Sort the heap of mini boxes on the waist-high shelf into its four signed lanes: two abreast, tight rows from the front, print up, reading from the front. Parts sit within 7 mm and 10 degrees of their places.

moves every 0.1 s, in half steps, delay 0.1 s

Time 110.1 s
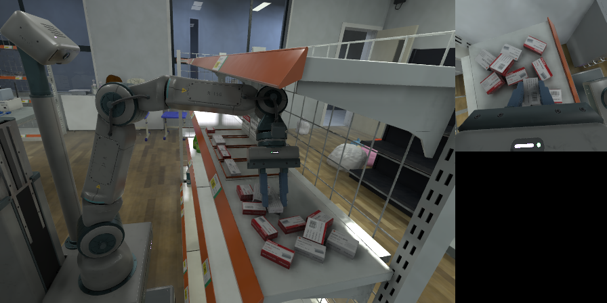C522 R530571349511589455401510496030e436526383

R535478574555474433500
R536476598568472441500
R527488615574472470500
R511502625575468503500
R494518633573464536500
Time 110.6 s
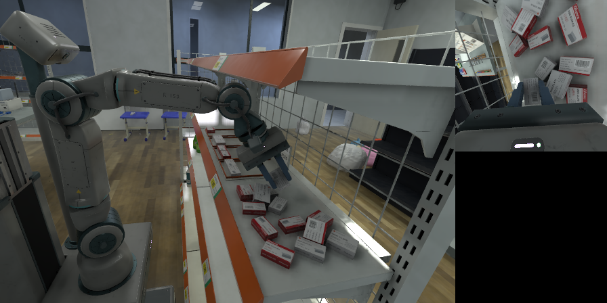C522 R537567369557582506418557495030e417523370

R475522632571460557500
R455522626571458565500e620524565
R442520616571458565500
R440514596564464555500
R449510574553472544500
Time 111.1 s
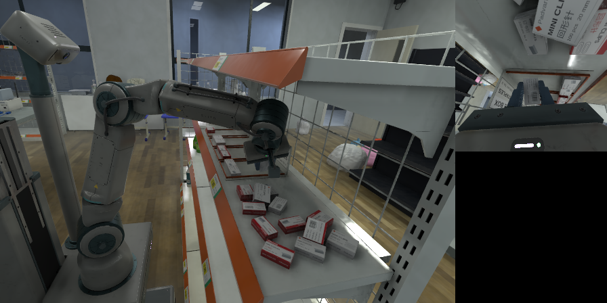C522 R530572401508573568402519491030e440527383

R465506547536482529500
R480504528521490519500
R490502510
R496500504503498503500
hold
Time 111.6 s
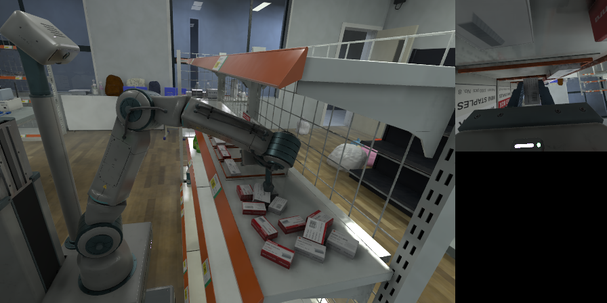C522 R522573412482550585402500479030e449530385

hold
hold
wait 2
R500508500
R500514500
R500516500
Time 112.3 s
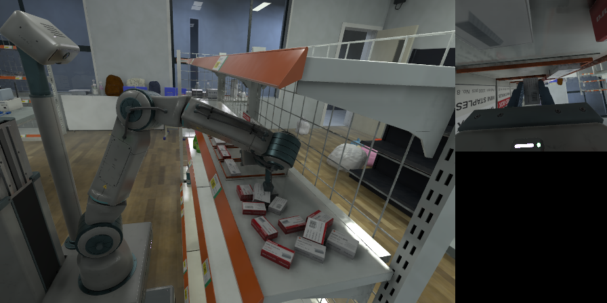C522 R522574413482550585402500479030e449530385

R500514500
R500512500
R500508500
hold
hold
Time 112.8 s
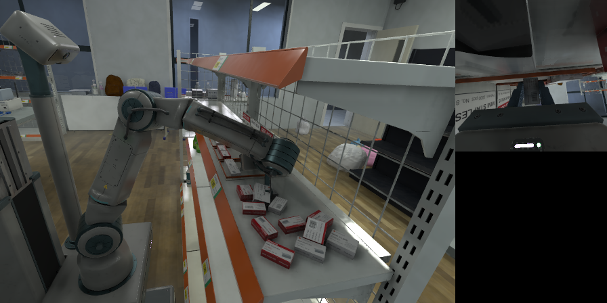C522 R522577413482550585402500479030e449531385

R500502500499500499510
R500502500499500499508
hold
hold
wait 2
R499500501494500500500
